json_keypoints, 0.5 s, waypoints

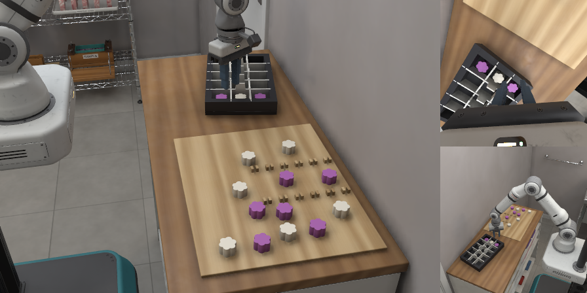R 575 77 100, 0 1 -100, -84 -54 0, 28. Base. Camera 325 -1080 723, 15 80 -57, 98 -19 -1
{"arm": {"points": [575.3, 76.6, 219.6, 594.9, 90.3, 99.5, 554.7, 64.2, 99.6]}, "base": [0.0, 0.0, 0.000]}

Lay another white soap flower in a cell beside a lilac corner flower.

{"arm": {"points": [663.9, -109.7, 214.0, 684.1, -97.8, 93.9, 643.0, -122.5, 94.1]}, "base": [0.1, 0.0, 0.000]}
